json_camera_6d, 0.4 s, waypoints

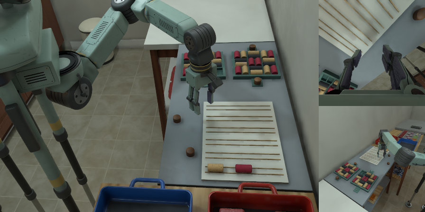R 143 -10 1065, 12 73 67, -82 46 -35, 54. Base. Camera 795, -11 -74 -66
{"arm": {"position": [0.143, -0.010, 1.065], "rotation": [0.561, 0.509, -0.653, -0.819, 0.458, -0.346], "gripper": 0.054}, "base": [0.000, 0.000, 0.000]}

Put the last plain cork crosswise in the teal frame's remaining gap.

{"arm": {"position": [0.152, 0.090, 0.953], "rotation": [0.127, 0.653, -0.747, -0.985, 0.172, -0.017], "gripper": 0.054}, "base": [0.000, 0.000, 0.000]}
